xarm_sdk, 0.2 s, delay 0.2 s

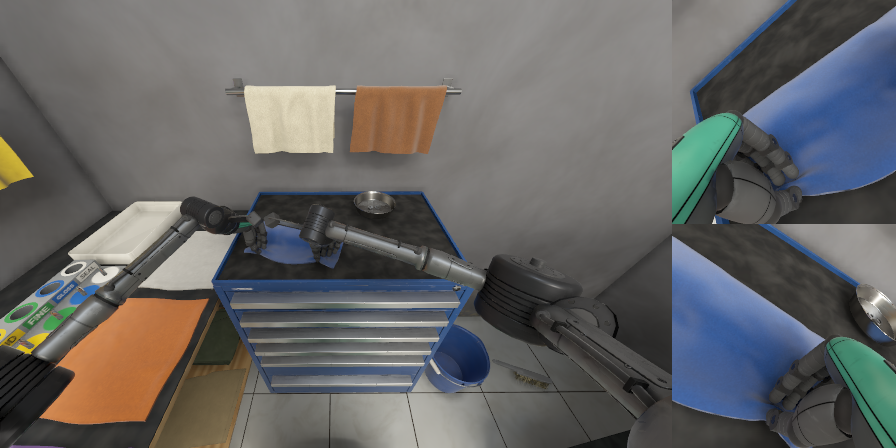R 546 47 125, 3 9 -100, 98 -19 1, 5, tips 15 36 125, 21 56 126, 4 57 125, -12 58 122, -28 60 109. L 576 221 125, -1 -9 -100, -98 20 -1, 7, tips 15 -35 124, 21 -56 126, 4 -57 125, -12 -59 122, -28 -60 109. Base. Head 0 36. Camera 99 0 579, 79 0 -61, 0 -100 0
right.set_servo_cartesian([545.7, 47.4, 125.3, 179.4, -5.3, 79.3])
right.set_gripper_position(45)
right.move_thumb(15.3, 36.2, 125.1)
right.move_index(20.8, 55.7, 126.3)
right.move_middle(3.9, 57.0, 125.2)
right.move_ring(-12.5, 58.0, 121.8)
right.move_little(-27.8, 60.0, 109.4)
left.set_servo_cartesian([576.3, 220.9, 124.9, -179.5, -5.0, -101.6])
left.set_gripper_position(62)
left.move_thumb(15.2, -34.9, 124.5)
left.move_index(20.9, -56.3, 126.0)
left.move_middle(4.1, -57.3, 124.8)
left.move_ring(-12.4, -58.6, 121.5)
left.move_little(-27.9, -59.8, 109.3)
base.move(0.0, 0.0, 0.0)
head.move(-0.1, 36.1)

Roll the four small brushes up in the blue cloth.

right.set_servo_cartesian([549.2, 47.1, 122.4, 179.5, -5.2, 79.3])
right.set_gripper_position(0)
right.move_thumb(15.4, 41.3, 124.1)
right.move_index(21.0, 47.9, 124.6)
right.move_middle(3.9, 49.0, 125.1)
right.move_ring(-12.5, 48.6, 121.9)
right.move_little(-28.0, 50.1, 109.5)
left.set_servo_cartesian([579.0, 220.2, 121.6, -179.8, -5.0, -101.6])
left.set_gripper_position(0)
left.move_thumb(15.3, -40.8, 124.5)
left.move_index(20.9, -48.1, 125.0)
left.move_middle(4.1, -50.8, 124.9)
left.move_ring(-12.5, -50.6, 121.6)
left.move_little(-27.5, -50.4, 109.4)
base.move(-0.2, 0.0, 0.0)
head.move(-0.2, 36.0)
